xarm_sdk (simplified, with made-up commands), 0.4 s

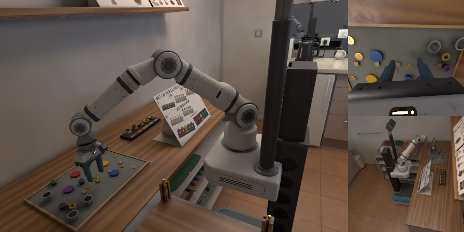R 519 452 84, 0 -1 -100, -9 100 -1, 52. Base. Camera -135 900 625, 47 -79 -40, -87 -48 -8
arm.set_servo_cartesian([518.7, 451.8, 84.1, -179.6, -0.2, -174.8])
arm.set_gripper_position(399)
base.move(0.0, 0.0, 0.0)

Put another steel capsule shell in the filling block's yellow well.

arm.set_servo_cartesian([490.9, 525.2, 71.7, -179.9, -0.2, -174.7])
